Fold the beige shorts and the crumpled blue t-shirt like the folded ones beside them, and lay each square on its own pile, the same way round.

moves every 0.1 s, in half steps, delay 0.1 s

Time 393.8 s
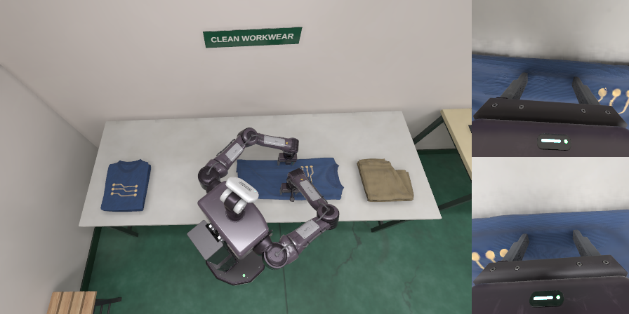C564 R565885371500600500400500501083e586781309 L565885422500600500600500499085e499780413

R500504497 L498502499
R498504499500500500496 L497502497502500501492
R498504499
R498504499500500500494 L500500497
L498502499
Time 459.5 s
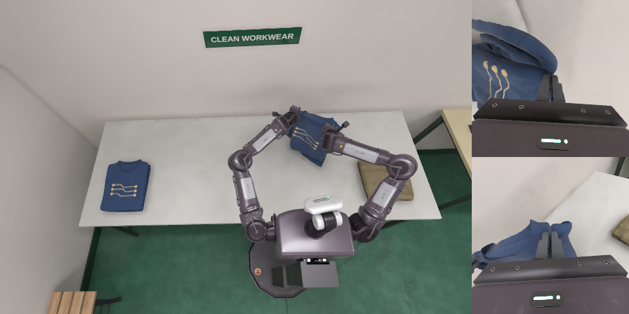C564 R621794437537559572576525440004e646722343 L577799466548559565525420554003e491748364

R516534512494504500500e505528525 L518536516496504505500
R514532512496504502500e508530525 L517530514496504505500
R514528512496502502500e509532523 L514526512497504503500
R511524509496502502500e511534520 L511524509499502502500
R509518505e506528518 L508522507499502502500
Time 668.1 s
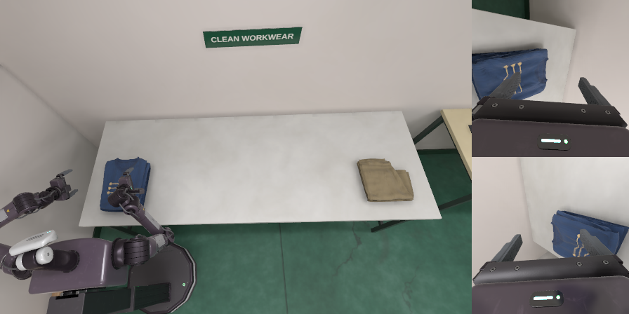C564 R346808371493571570507571429110e384845298 L261808371500570571499429570110e198762285

hold
hold
hold
hold
L503496497
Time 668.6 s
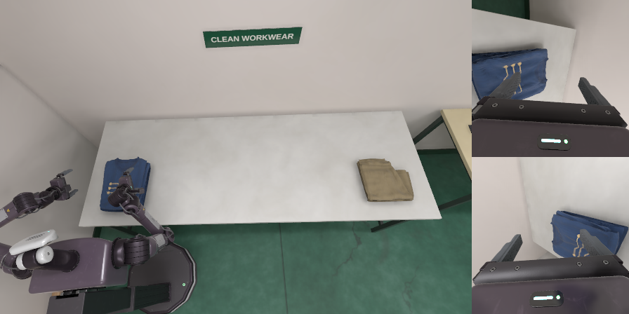C564 R346808371493571570507570429110e384845298 L261808371500571571499429571110e198762285

hold
hold
hold
hold
hold
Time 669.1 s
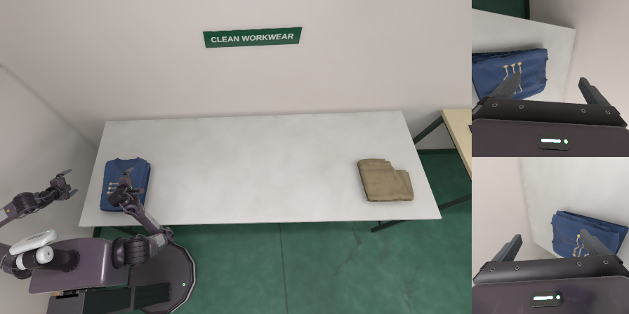C564 R346808372493571570507570429110e384845298 L261808371500571571499429571110e198762285

hold
hold
hold
hold
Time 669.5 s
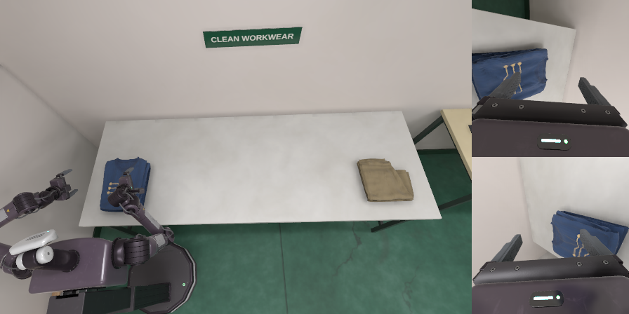C564 R346808372493571570507570429110e384845298 L261808371500571571499429571110e198762285

hold
hold
hold
hold
hold
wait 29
done
